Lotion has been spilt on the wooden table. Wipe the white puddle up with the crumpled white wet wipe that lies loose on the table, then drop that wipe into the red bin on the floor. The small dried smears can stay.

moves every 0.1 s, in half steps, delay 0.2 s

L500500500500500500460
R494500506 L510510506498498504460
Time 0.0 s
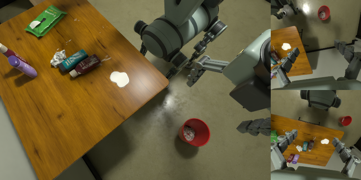C569 R488561374500600500565500424116e452515449 L538573270500600500565500424116e609520315

R486500515 L527526514494492510460
R479500527 L543546526492488518500
R472500535 L553562538492486526460
R471500533 L542560540495488526460
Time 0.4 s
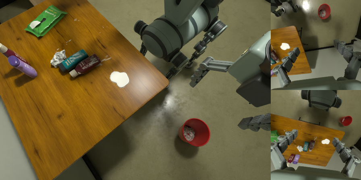C569 R486561377500600500565500424116e450516452 L543578273492600496569502428104e622526316

R476500526 L523546535498492524460
R478500522e496502525 L516538528500494519461
R482500520 L514536527501496518500
R479498524 L506538534502498520500e498688489
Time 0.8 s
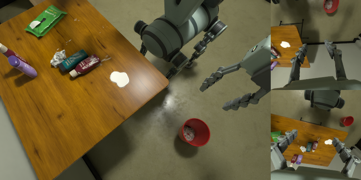C569 R480561383500600500565500424116e448519460 L550589280474596491573513433047e641555316

R474500527 L496544540504498523500e484676505
R470500532 L487548545507496524500e491644524
R470500536 L464546554508500525500e491606528
R465500539 L439544562510504524500
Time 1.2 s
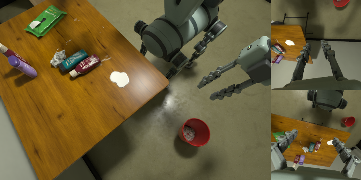C569 R474561390500600500565500424116e446521466 L547599290454589493569530435038e639594317

R463500540 L421534558510506517500
R467500538 L414522551508506509500e480482477
R469500534 L418514542504506502500e473458462
R473500530 L427508534503504501500e460462461
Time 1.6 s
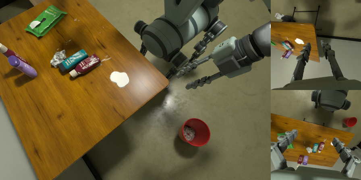C569 R467561398500600500565500424116e444525476 L532606302445583499563541435038e636600317

R476500526 L431506529503502498500e435498462
R480498521 L427504527504504495500e405528461
R483500519 L423504527503504494500e386536465
R486500515 L413502530499504491500
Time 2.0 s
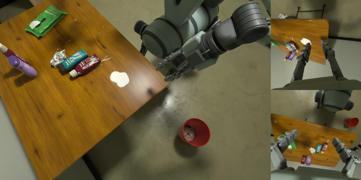C569 R461560404500600500565500424116e443528481 L514607310448585503562541433038e622599308

R489500513 L405500535497504488500
R492500507 L400500536498504485500
L399500534496502486500e368480490
L399498534496502486500e384458492
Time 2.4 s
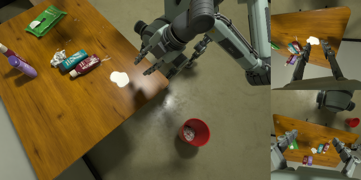C569 R459560406500600500565500424116e443530484 L495608316456590504564535431038e590603303

L399498534496502486500e388448499
L398498532494502485500e394438505
L399498530492502486500e394440516
L399496530491502489500
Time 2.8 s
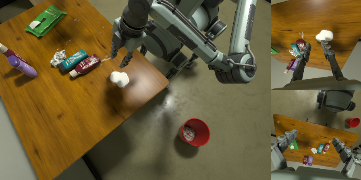C569 R459560406500600500565500424116e443529484 L470607325469595500566522428038e564592302

L399498530492504491500
L397498531490504492500
L397498531490504494500
L397498531489504497500
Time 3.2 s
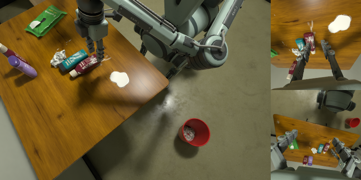C569 R459560406500600500565500424116e443529484 L450607331477597495566512426038e539582312

L396498529488504500500
L395496530486506504500
L397496531486508508500
L410498525487508510500
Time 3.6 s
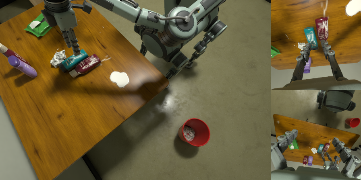C569 R459560406500600500565500424116e443529484 L428605338479597486563503423038e520573329

L428500519488506512500
L445500514491506512500
L458500508494504510500
L476502503
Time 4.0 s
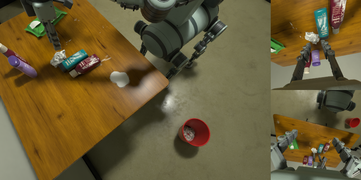C569 R459560406500600500565500424116e443529484 L410604343471593478559499419038e510569344

hold
R500500500
hold
hold
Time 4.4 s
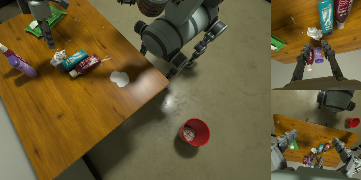C569 R459560406500600500565500424116e443530484 L408605344470593478559500419038e509568347

hold
L497516499500502500500
L493532500
L491546501e501518502
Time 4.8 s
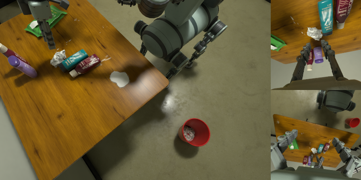C569 R459560406500600500565500424116e443530484 L408606344469593478558500419038e509569346

L491554501e499520503
L492560498
L494558497
L496548498
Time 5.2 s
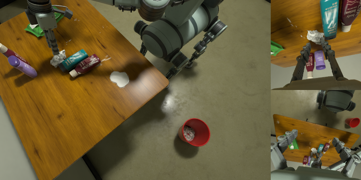C569 R459560406500600500565500424116e443529484 L406617344470593479558500419038e509574348

L496534498
L497522499
L500514500
L500508500
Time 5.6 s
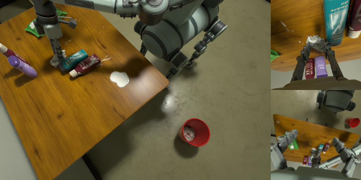C569 R459560406500600500565500424116e443529484 L405626343470593479558500419038e508578348

hold
L500500500
hold
hold
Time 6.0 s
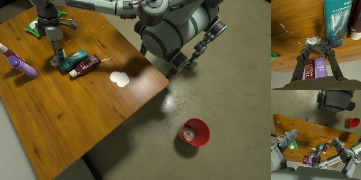C569 R459560406500600500565500424116e443529484 L405627343469593478558500419038e509578348

L500500500500500500490
L500500500498500501490
L500500500498500501490
L500500500500500500500
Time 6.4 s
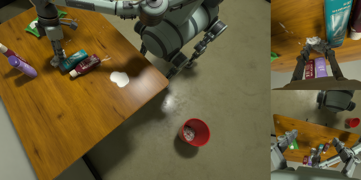C569 R459560406500600500565500424116e443529484 L406627343469592478558500418038e509579348

hold
L500500500500500500490
L500500500500500500490
L500500500500500500490
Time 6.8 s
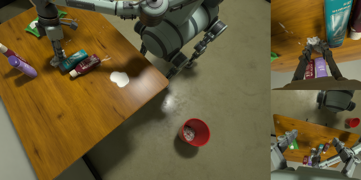C569 R459560406500600500565500424116e443529484 L406627343469593478558500418028e509579348

hold
hold
L500500500500500500490
L500500500500500500491
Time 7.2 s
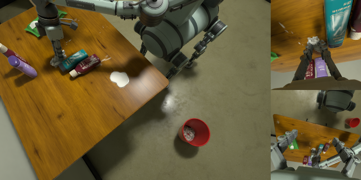C569 R459560406500600500565500424116e443529484 L406627343469593478558500418016e509579348

L500500500500500500493
hold
hold
hold
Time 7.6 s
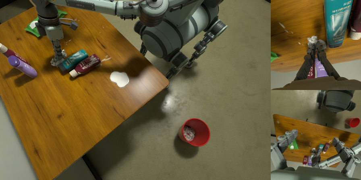C569 R459560406500600500565500424116e443529484 L406627343469593478558500418003e509579348

hold
hold
hold
hold
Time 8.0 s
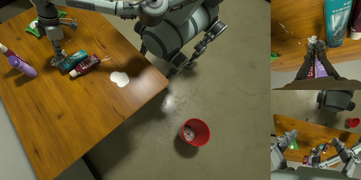C569 R459560406500600500565500424116e443529484 L406627343469593478558500418003e509579348

hold
hold
hold
hold
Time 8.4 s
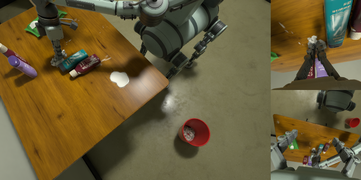C569 R459560406500600500565500424116e443529484 L406627343469593478558500418003e509579348

hold
hold
hold
hold
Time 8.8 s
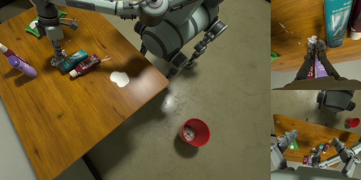C569 R459560406500600500565500424116e443529484 L406627343469593478558500418003e509579348

hold
hold
hold
hold
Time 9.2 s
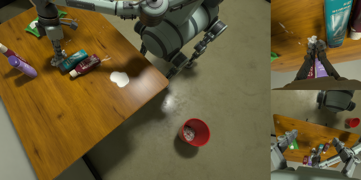C569 R459560406500600500565500424116e443529484 L406627343469593478558500418003e509579348

hold
hold
hold
hold
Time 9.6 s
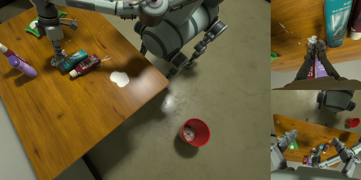C569 R459560406500600500565500424116e443529484 L406627343469593478558500418003e509579348

hold
hold
hold
hold
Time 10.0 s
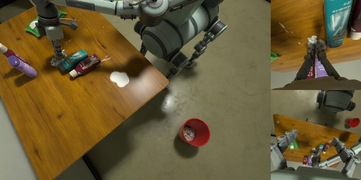C569 R459560406500600500565500424116e443529484 L406627343469593478558500418003e509579348

hold
hold
hold
hold
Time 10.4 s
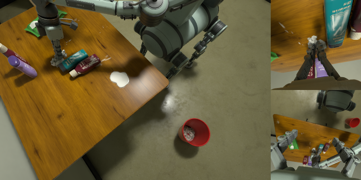C569 R459560406500600500565500424116e443529484 L406627343469593478558500418003e509579348

hold
hold
hold
hold
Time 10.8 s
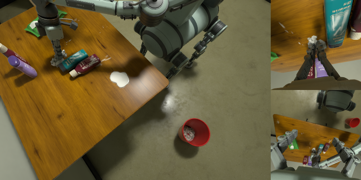C569 R459560406500600500565500424116e443529484 L406627343469593478558500418003e509579348

hold
hold
L500496500
L503478501
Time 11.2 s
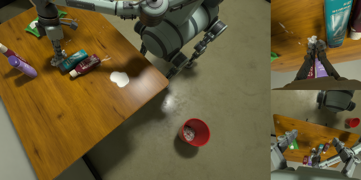C569 R459560406500600500565500424116e443529484 L406627343469593478558500418003e509579348

L504456502
L504432502
L505416504
L506424506
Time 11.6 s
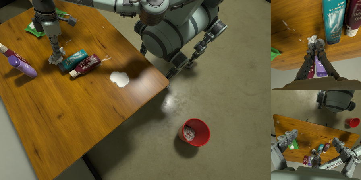C569 R459560406500600500565500424116e443529484 L406615344469592478558500419003e509574347

L505442504
L503470501
L500490500
hold
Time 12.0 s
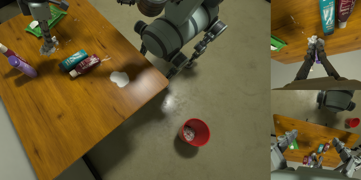C569 R459560406500600500565500424116e443529484 L407605344469593478558500418003e508568348

hold
hold
L524502490501496497500e517502469
L551502479502492496500
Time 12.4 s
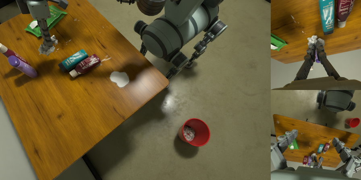C569 R459560406500600500565500424116e443529484 L407605344469593478558500418003e508568348

L577502466505488497500
L593502461506486494500
L603502458506484494500
L603502458506484494500e566522424
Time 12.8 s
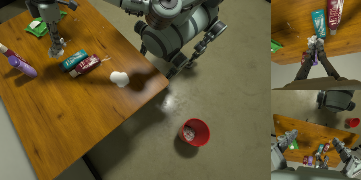C569 R459560406500600500565500424116e443530484 L422605338473594478564500423003e518572332

L605502457507486491500e569518431
L603500458507486491500e573504436
L603502458507484491500e581482436
L605502457507484491500e583466439
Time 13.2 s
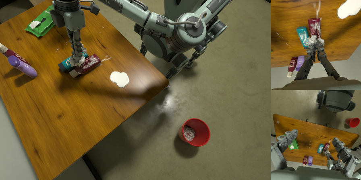C569 R459560406500600500565500424116e443529484 L447605328479596479573501432003e533576316

L606504458507484491500e590468444
L601508459507484491500e586482454
L590528463506486494500
L573556471506490494500
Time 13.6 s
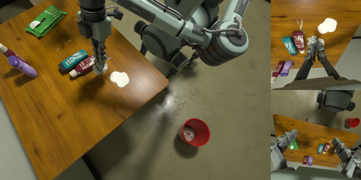C569 R459560406500600500565500424116e443529484 L467606320485597481580500440003e553571304

L543570482504494495500
L516570495
L503560501
L502546499
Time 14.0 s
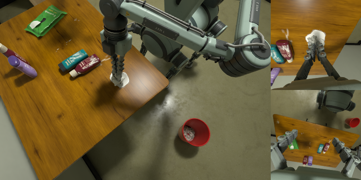C569 R459560406500600500565500424116e443530484 L477620316488598483583500444003e563578300

L500530500
L500520500
L500510500
hold
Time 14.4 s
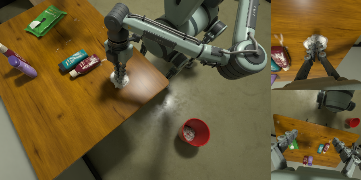C569 R459560406500600500565500424116e443530484 L477627316489598483583500444003e564582300

hold
hold
hold
L496500500
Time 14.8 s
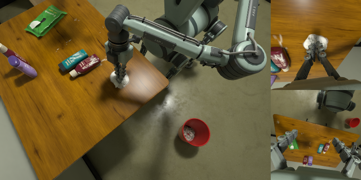C569 R459560406500600500565500424116e443530484 L477628316489598483583500444003e564582300

L493500500498500501500
L492502498
L492502498
L495502499
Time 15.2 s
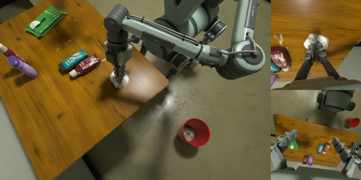C569 R459560406500600500565500424116e443530484 L476628316488598482583500444003e563582301

L496502500
L497502502
L499502503
L500504504
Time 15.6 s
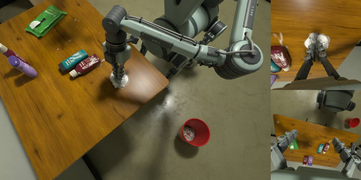C569 R459560406500600500565500424116e443530484 L475628316488598482583500444003e562582301

L501502506
L502502508
L504504507
L506504506
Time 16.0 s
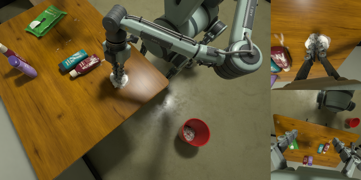C569 R459560406500600500565500424116e443530484 L475628317488598482583500444003e562582301

L506504506
L506504503
hold
L504504500
